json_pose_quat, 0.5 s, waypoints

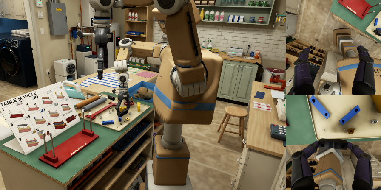R 291 -243 110, 0 1 -100, -59 -81 -1, 70, tips 0 -45 146, 0 42 147. L 338 231 522, 0 0 -100, 0 -100 0, 126, tips 0 75 146, 0 -74 147. Base. Camera 225 968 725, -5 -93 -38, -100 3 4
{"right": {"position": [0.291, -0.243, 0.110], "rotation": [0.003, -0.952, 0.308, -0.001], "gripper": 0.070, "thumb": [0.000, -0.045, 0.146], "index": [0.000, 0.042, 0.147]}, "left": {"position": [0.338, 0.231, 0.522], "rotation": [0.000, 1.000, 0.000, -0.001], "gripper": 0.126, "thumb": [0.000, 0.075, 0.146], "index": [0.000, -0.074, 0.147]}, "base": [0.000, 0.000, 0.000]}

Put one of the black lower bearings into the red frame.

{"right": {"position": [0.318, -0.275, 0.114], "rotation": [0.000, -0.822, 0.570, 0.001], "gripper": 0.055, "thumb": [0.000, -0.025, 0.143], "index": [0.000, 0.017, 0.142]}, "left": {"position": [0.339, 0.231, 0.522], "rotation": [0.000, 1.000, 0.000, 0.000]}, "base": [0.000, 0.000, 0.001]}
